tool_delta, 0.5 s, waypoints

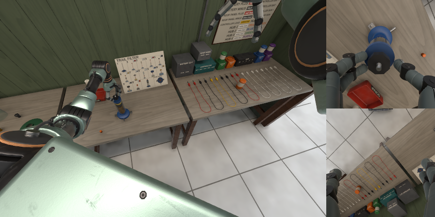R 228 195 447, 0 100 0, -93 0 37, 126, tips 0 -75 146, 12 74 147, -12 74 147. L -325 645 562, 0 100 1, -39 0 -92, 43, tips 0 30 146, 12 -30 147, -12 -29 146. Base. Camera 865, 0 81 58, 100 0 0

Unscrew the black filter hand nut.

R500500500 L499498499500500622499t500500500i500500500m500500500 B499500500
